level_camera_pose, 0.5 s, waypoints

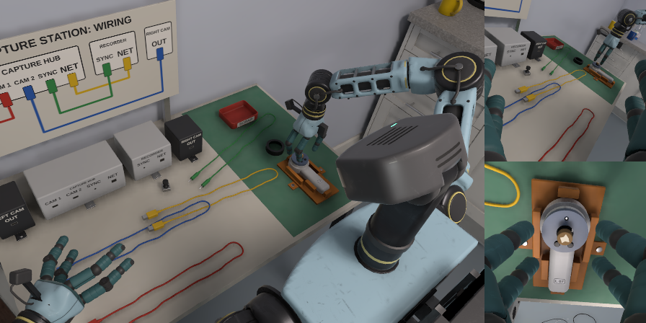R 244 810 822, 0 100 0, 73 0 68, 51, tips 19 -34 131, 19 33 131, -19 33 131, -19 -33 131. L -208 652 368, 37 7 93, 87 -39 -31, 112, tips 19 66 131, 19 -66 131, -19 -66 131, -19 66 131. Base. Camera 897, 6 73 68, 100 -8 0
R561703455500600500573500568051t500500500i500500500m500500500r500500500 L448663342537507593587461469112t500500500i500500500m500500500r500500500 B500500500

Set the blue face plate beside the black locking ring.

R561705455500600500574500567038t500506499i500491499m500491499r500509499 L448663342537507593587462469112
